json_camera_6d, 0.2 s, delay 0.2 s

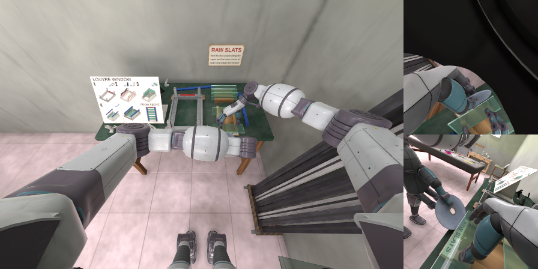R 176 -60 878, -1 74 68, -99 7 -9, 88, tips 23 3 154, 33 111 155, 9 111 154. L 138 28 798, -6 -55 83, 7 -84 -54, 1, tips 21 -44 154, 34 -65 155, 8 -66 153. Base. Head 0 54. Camera 726, 0 -58 -81
{"right": {"position": [0.176, -0.060, 0.878], "rotation": [0.110, 0.674, -0.730, -0.994, 0.067, -0.088], "gripper": 0.088, "thumb": [0.023, 0.003, 0.154], "index": [0.033, 0.111, 0.155], "middle": [0.009, 0.111, 0.154]}, "left": {"position": [0.138, 0.028, 0.798], "rotation": [-0.995, -0.028, -0.093, 0.075, -0.836, -0.543], "gripper": 0.001, "thumb": [0.021, -0.044, 0.154], "index": [0.034, -0.065, 0.155], "middle": [0.008, -0.066, 0.153]}, "base": [0.000, 0.000, 0.000], "head": [0.002, 0.951]}

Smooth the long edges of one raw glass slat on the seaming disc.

{"right": {"position": [0.178, -0.042, 0.898], "rotation": [0.117, 0.657, -0.744, -0.993, 0.067, -0.097], "gripper": 0.084, "thumb": [0.014, 0.010, 0.153], "index": [0.033, 0.112, 0.155], "middle": [0.007, 0.116, 0.157]}, "left": {"position": [0.095, 0.022, 0.803], "rotation": [-0.996, -0.026, -0.087, 0.076, -0.756, -0.650], "gripper": 0.000, "thumb": [0.022, -0.076, 0.140], "index": [0.032, -0.054, 0.150], "middle": [0.007, -0.053, 0.147]}, "base": [0.000, 0.000, 0.000], "head": [0.002, 0.951]}
